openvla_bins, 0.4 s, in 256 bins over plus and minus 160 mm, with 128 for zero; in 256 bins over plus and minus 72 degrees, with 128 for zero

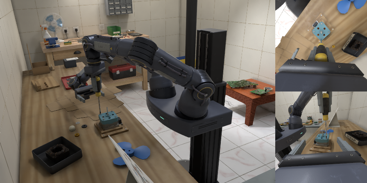R -246 32 1293, 63 33 -70, -78 27 -56, 110. L -200 -19 1155, 5 92 38, -41 36 -83, 29. Base. Camera 640, -5 -92 -38

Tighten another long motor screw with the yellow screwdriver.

128 128 128 128 128 128 255 127 124 126 128 130 129 0 128 128 128
